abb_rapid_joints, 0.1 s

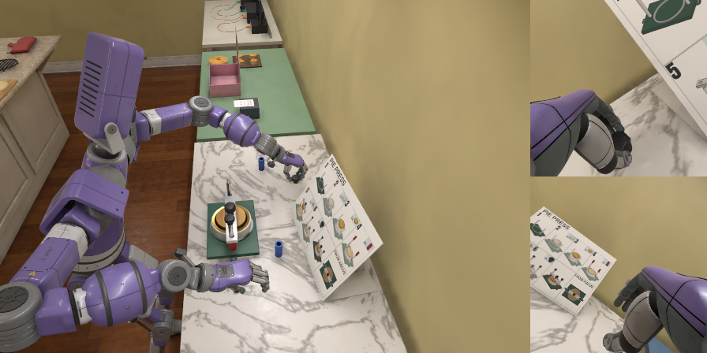R joints 66 108 -53 130 51 -23 51, 449 -360 1107, 41 6 -91, 90 13 42, 43, tips 15 18 124, 21 76 126, 4 76 125, -13 76 122. L joints 103 40 -100 73 49 -44 60, 674 237 926, 10 2 -99, -99 -8 -11, 28, tips 15 -26 124, 21 -69 125, 4 -70 125, -12 -63 122. Torso joints 470. Base. Camera 439 -862 1920, 7 75 -66, 99 -10 -1
T_ROB_R: MoveAbsJ [66.4,107.9,-53.0,130.4,50.6,-22.8,51.4], vmax, fine, tool0;
T_ROB_R: g_MoveTo 42.9;
T_ROB_R: Set_thumb [15.3,17.8,124.2];
T_ROB_R: Set_index [20.7,75.7,125.8];
T_ROB_R: Set_middle [3.9,75.6,125.3];
T_ROB_R: Set_ring [-12.7,76.3,121.7];
T_ROB_L: MoveAbsJ [102.5,39.9,-100.0,73.3,49.3,-44.4,59.7], vmax, fine, tool0;
T_ROB_L: g_MoveTo 28.0;
T_ROB_L: Set_thumb [15.3,-26.1,124.0];
T_ROB_L: Set_index [20.6,-68.6,125.4];
T_ROB_L: Set_middle [4.0,-69.7,125.0];
T_ROB_L: Set_ring [-12.4,-62.7,121.5];
Set_torso [469.6];
Set_base [0.0,0.0,0.0];

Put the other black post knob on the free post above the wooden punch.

T_ROB_R: MoveAbsJ [66.5,108.0,-53.1,130.4,50.5,-22.9,51.5], vmax, fine, tool0;
T_ROB_R: g_MoveTo 42.8;
T_ROB_R: Set_middle [3.9,75.3,125.3];
T_ROB_R: Set_ring [-12.7,76.5,121.6];
T_ROB_L: MoveAbsJ [101.9,49.5,-98.0,95.1,30.8,-55.4,79.6], vmax, fine, tool0;
T_ROB_L: g_MoveTo 13.2;
T_ROB_L: Set_thumb [16.3,-38.7,120.8];
T_ROB_L: Set_index [21.0,-59.9,123.3];
T_ROB_L: Set_middle [4.3,-64.2,123.3];
T_ROB_L: Set_ring [-12.4,-62.7,121.6];
Set_base [-0.1,0.2,0.0];
